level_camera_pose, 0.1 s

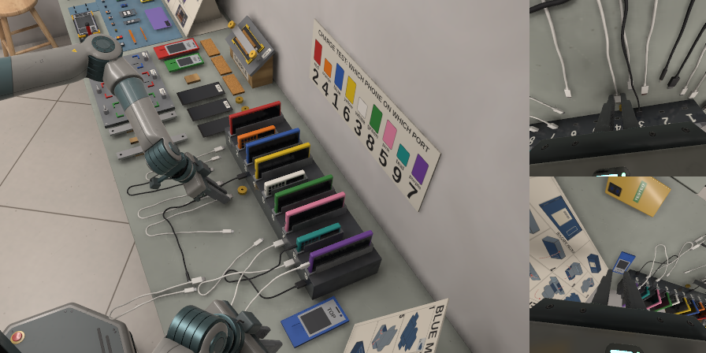R 7 912 383, 41 85 33, -63 0 78, 25. L -121 1096 882, 50 84 20, -37 0 93, 15. Base. Camera 1122, 0 75 66, 100 0 0
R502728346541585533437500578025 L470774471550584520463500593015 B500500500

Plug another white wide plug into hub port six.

L471764467550584520463500593000
